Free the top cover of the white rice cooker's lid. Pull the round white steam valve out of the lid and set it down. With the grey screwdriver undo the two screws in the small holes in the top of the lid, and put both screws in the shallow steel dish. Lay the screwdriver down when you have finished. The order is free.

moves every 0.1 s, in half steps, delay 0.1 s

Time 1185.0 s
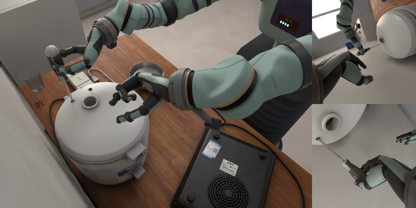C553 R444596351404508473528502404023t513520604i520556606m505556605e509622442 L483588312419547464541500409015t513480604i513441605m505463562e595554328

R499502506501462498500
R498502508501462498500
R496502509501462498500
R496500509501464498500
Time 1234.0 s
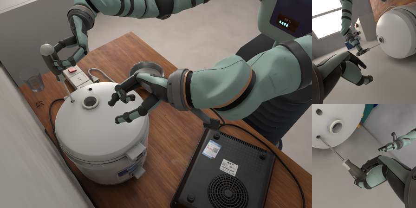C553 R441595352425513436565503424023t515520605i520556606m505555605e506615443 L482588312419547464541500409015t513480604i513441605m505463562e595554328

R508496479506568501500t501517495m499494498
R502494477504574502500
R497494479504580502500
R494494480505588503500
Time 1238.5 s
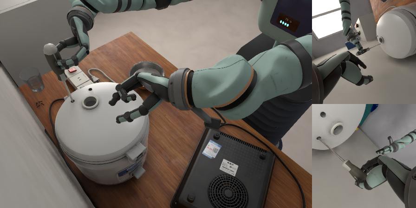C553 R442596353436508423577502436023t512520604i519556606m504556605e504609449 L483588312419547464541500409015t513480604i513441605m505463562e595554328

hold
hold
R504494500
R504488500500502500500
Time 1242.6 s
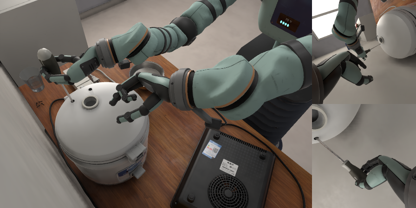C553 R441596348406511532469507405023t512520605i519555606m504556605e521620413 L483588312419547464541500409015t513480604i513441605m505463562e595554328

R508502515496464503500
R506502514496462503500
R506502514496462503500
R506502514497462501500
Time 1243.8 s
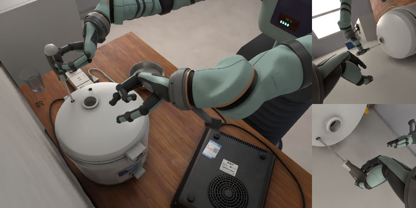C553 R443596352413508451549502413023t512520605i519556606m504556605e505614451 L483588312419547464541500409015t513480604i513441605m505463562e595554328

R498500504500462500500
R499502502500460500500
R499500502500462500500
R501500503500466500500
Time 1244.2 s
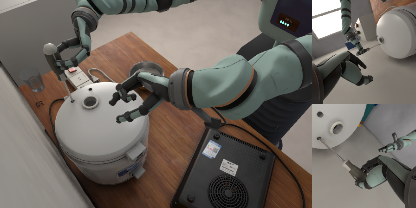C553 R443596353430509429571502430023t513520605i519556606m504555605e505612448 L483588312419547464541500409015t513480604i513441605m505463562e595554328

R504500502502478501500
R504500500
hold
hold
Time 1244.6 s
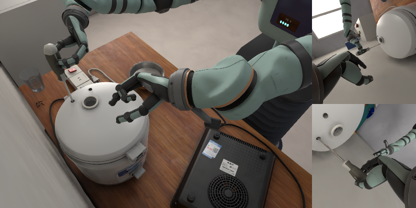C553 R443596353442509419582502442023t513520605i519556606m504556605e504609443 L483588312419547464541500409015t513480604i513441605m505463562e595554328

R503500499500500500500
hold
R504498500
R504492500
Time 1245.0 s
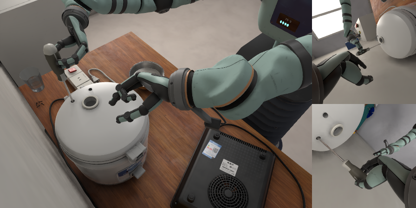C553 R443596353442509419581502442023t513520605i519556606m504556605e504609443 L483588312419547464541500409015t513480604i513441605m505463562e595554328

R503488499502504501500
R504490495503526499500t502518495m501494498
R506492492505546498500
R507492490505552498500
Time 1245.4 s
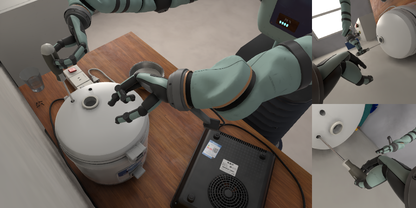C553 R442595352431511428573503431023t514520605i519556606m505555605e504610446 L482588312419547464541500409015t513480604i513441605m505463562e595554328

R507494490504550497500e490462531
R508496488504548500500e493470505
R506498483506554501500
R501496479504568500500
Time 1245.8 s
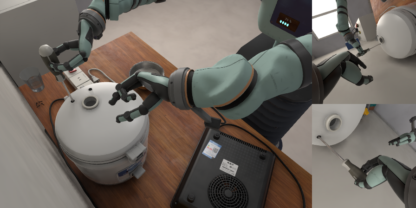C553 R441595351410514459542506409023t514520605i520556606m506555605e503605452 L483588312419547464541500409015t513480604i513441605m505463562e596554328

R495494478504580502500
R493494479505590503500
R494496480507592503500
R501496480507582503500
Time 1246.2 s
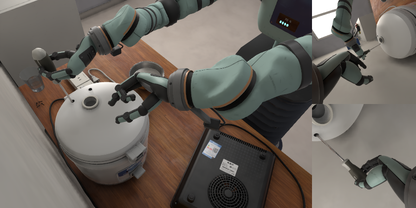C553 R438595348403515519482510402023t513520605i520556606m506556605e509612428 L482588312419547464541500409015t513480604i513441605m505463562e595554328

R503494484507564503500
R506494492505536503500
R507494499504514502500
R503500504
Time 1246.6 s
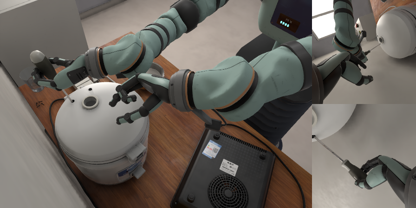C553 R438595346417511555446513417023t513520605i520555606m506556605e521600405 L483588312419547464541500409015t513480604i513441605m505463562e596554328

R502506505
R503504504
hold
hold
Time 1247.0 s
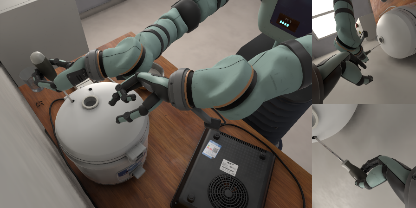C553 R438596346418511556446514417023t512520605i520555606m506556605e522599404 L483588312419547464541500409015t513480604i513441605m505463562e596554328

hold
hold
Re506504492
Re512510488
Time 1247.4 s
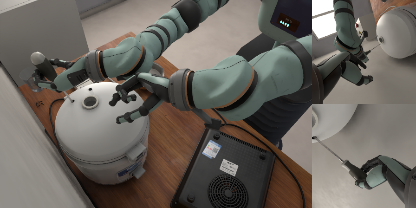C553 R438596346418511556446514417023t512520605i520555606m506556605e522599403 L483588312419547464541500409015t513480604i513441605m505463562e595554328

Re517510484
Re519506483
Re519504483
hold
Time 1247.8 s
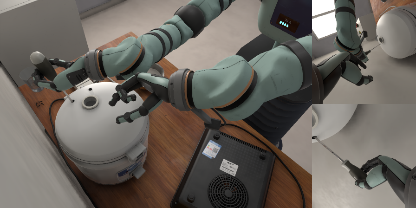C553 R438596346418511556446514417023t512520605i520555606m506556605e524602401 L483588312419547464541500409015t513480604i513441605m505463562e595554328

hold
hold
hold
R506498505499500502500
R509498509496498503500
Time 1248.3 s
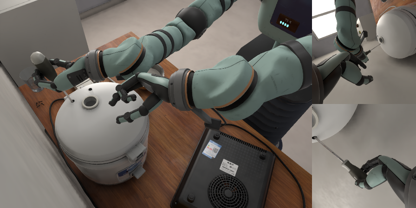C553 R438596346418511556446514417023t512520605i520555606m506556605e526603400 L483588312419547464541500409015t513480604i513441605m505463562e595554328

R510498511494486504500
R511500514494474504500
R510500516495466502500
R510500516495464502500t505518495m499493498
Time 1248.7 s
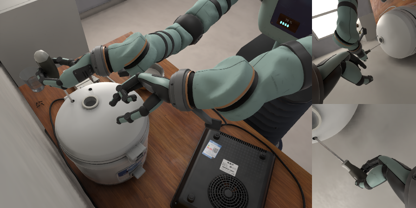C553 R440596347412511546454509411023t512520605i519556606m506556605e524613405 L483588312419547464541500409015t513480604i513441605m505463562e595554328

R510502516495464502500
R508502515496464503500
R506502514496464503500
R506502514497462501500
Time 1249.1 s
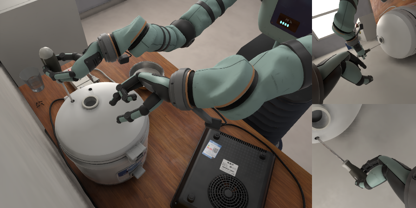C553 R442596349403511520480505402023t512520605i519556606m505556606e521624416 L483588312419547464541500409015t513480604i513441605m505463562e595554328

R508502515497462501500
R506502514496462503500
R503502512497462501500
R502502510500462500500
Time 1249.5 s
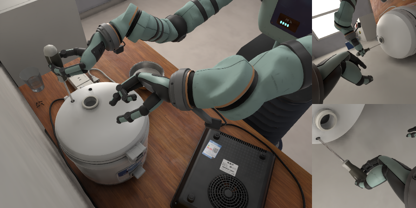C553 R443596351401509493508502400023t512520605i519556606m505556606e516628430 L483588312419547464541500409015t513480604i513441605m505463562e595554328

R500502509500462500500
R499502506500462500500
R499502506503462499500
R497500507503462499500
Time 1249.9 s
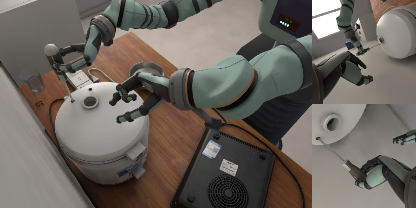C553 R443596352406508466535502406023t512520605i519556606m505556606e509623443 L483588312419547464541500409015t513480604i513441605m505463562e595554328

R497500507501462498500
R498502508501462498500
R499500506500462500500
R498500504500462500500
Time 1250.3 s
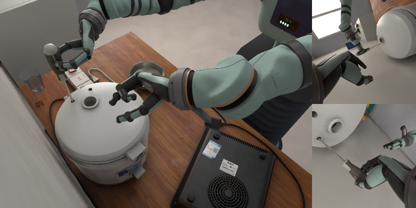C553 R443596353419509441559502419023t513520605i519556606m505556606e505615450 L483588312419547464541500409015t513480604i513441605m505463562e595554328

R498500504500462500500
R499500502502462501500
R502500501502474501500
R504500502500490500500
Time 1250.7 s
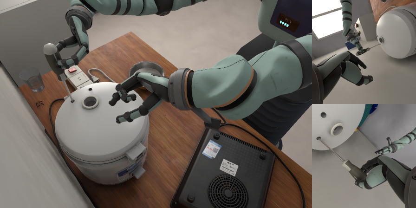C553 R443596353439509421579502439023t513520605i519556606m505556606e505611443 L483588312419547464541500409015t513480604i513441605m505463562e595554328

hold
hold
hold
hold
R504492497
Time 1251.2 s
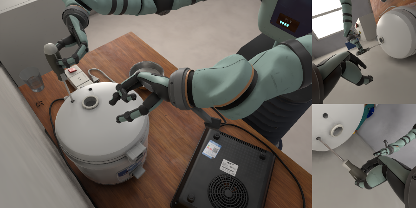C553 R443596353442509419581502442023t513520605i519556606m505556606e505610442 L483588312419547464541500409015t513480604i513441605m505463562e595554328

R504488497502502501500
R503488495503524499500
R504492491505546498500
R507492490505556498500t502517495
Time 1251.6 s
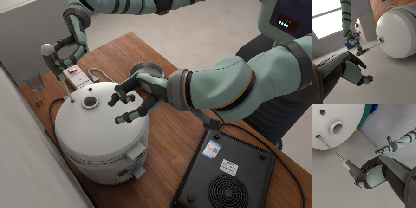C553 R441595352432511427573503432023t514520605i520556606m505555606e505611444 L482588312420547464541500409015t513480604i513441605m505463562e595554328

R510494489505556498500
R509496486505556498500
R505496480504564500500
R500494478504574502500
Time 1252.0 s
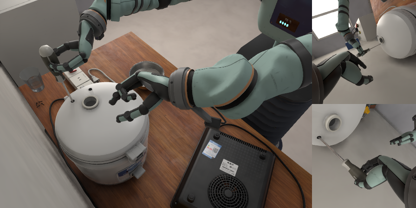C553 R441595350408515463538506408023t514520605i520556606m505555606e504609449 L483588312419547464541500409015t513480604i513441605m505463562e596554328

R494492480505586503500
R493494479505592503500t501517495i499490497
R497494479506588505500
R501494480509576504500
